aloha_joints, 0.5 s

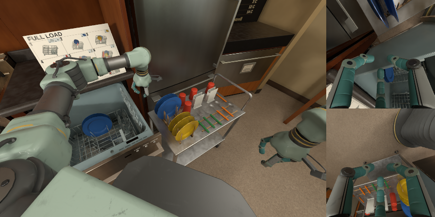R joints 79 61 -83 124 -132 110 116, 402 -289 440, 0 0 -100, -1 100 0, 34, tips 0 -25 146, 22 12 146, -21 12 147. L joints 84 44 -86 85 108 -108 125, 587 332 440, 13 16 -98, -62 -75 -20, 36, tips 0 26 147, 22 -13 146, -23 -13 147. Torso joints 362. Base. Head 20 48. Camera 100 27 920, 63 23 -74, 34 -94 0
[1.461, 0.775, -1.508, 1.479, 1.887, -1.884, 2.189, 0.25, 0.000, 0.026, 0.147, 0.022, -0.013, 0.146, -0.023, -0.013, 0.147, 1.381, 1.065, -1.444, 2.156, -2.298, 1.928, 2.025, 0.24, 0.000, -0.025, 0.146, 0.022, 0.012, 0.146, -0.021, 0.012, 0.147, 0.362, 0.000, 0.000, 0.000, 0.349, 0.836]

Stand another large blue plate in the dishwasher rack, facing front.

[1.473, 0.427, -1.526, 1.168, 1.877, -1.878, 2.226, 0.25, 0.000, 0.026, 0.147, 0.022, -0.013, 0.146, -0.023, -0.013, 0.147, 1.381, 1.066, -1.443, 2.157, -2.297, 1.928, 2.026, 0.24, 0.000, -0.025, 0.146, 0.022, 0.013, 0.147, -0.022, 0.012, 0.147, 0.362, 0.000, 0.000, 0.000, 0.350, 0.836]
